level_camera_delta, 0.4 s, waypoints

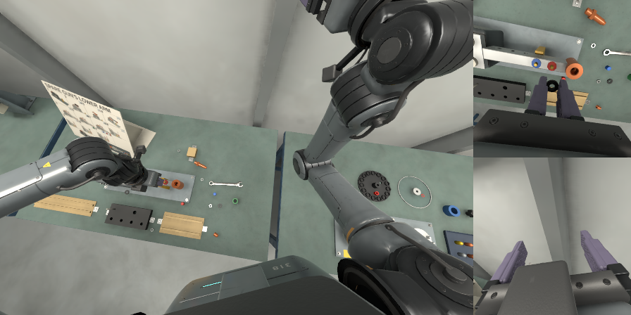R 154 154 369, -21 14 97, 98 0 21, 94. L -313 618 101, 0 100 0, 99 0 -15, 20. Base. Camera 823, 0 95 31, 100 0 0

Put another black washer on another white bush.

R500500500 L357514514500500500480 B500500500
